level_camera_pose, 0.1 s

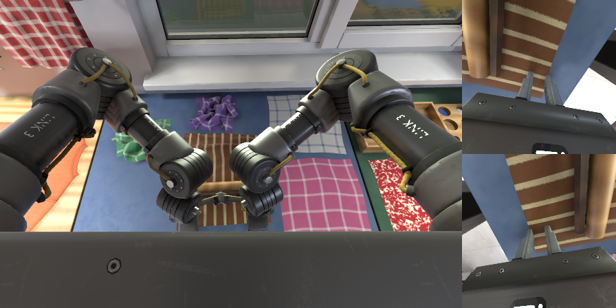R 64 681 155, 0 100 0, -6 0 100, 24. L -110 681 140, 0 100 0, 11 0 -99, 23. Base. Head 0 62. Camera 1474, 0 88 47, 100 0 0
R516670289500600500494500600024 L473670285500600500511500401023 B500500500 E500500

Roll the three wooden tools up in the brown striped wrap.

R516671289500600500494500600020 L473671286500600500511500401019 E499500
